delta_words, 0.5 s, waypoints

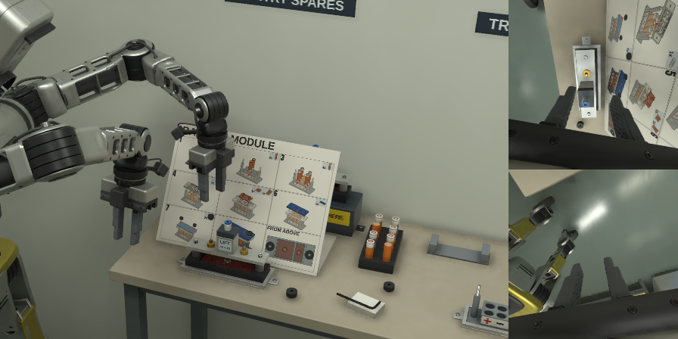R -244 882 1390, -8 98 -15, 88 0 -47, 32. L -74 878 1582, 1 100 0, 57 0 82, 50. Base. Camera 1078, 1 46 89, 100 -3 0

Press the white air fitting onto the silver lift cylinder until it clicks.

R right 0 L left 70 up 27 away 60 tipaway 0 open 10 B500500500
